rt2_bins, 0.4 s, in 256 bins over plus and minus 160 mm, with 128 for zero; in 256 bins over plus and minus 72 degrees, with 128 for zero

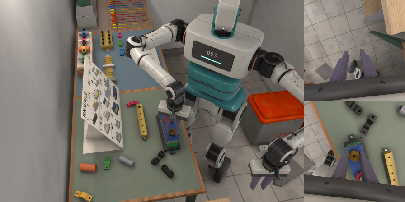R 462 2 124, 0 0 -100, 29 -96 0, 28. L 472 414 88, 0 0 -100, 57 -82 0, 31. Base. Camera 1123 353 1110, -56 -39 -73, -58 82 0

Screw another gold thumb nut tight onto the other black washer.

0 128 128 128 128 128 45 255 128 128 128 128 128 128 192 128 128 128
